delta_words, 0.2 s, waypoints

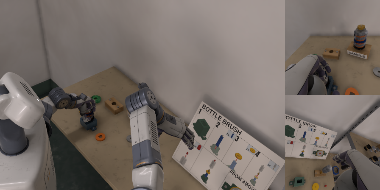R 119 903 820, 0 100 0, 99 0 12, 96, tips 15 -12 123, 21 106 124, 4 106 125, -13 107 122, -28 104 102. L -197 1202 1246, 40 91 -11, -27 0 -96, 29, tips 15 -16 111, 16 -77 110, 6 -43 73, -10 -40 65, -22 -39 59. Base. Camera 2116, 2 65 76, 100 -3 0

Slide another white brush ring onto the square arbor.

R away 1 L right 13 down 44 near 17 ccw 2 close 3t500497499i500503500m500500499r500500498l501500498 B500500500
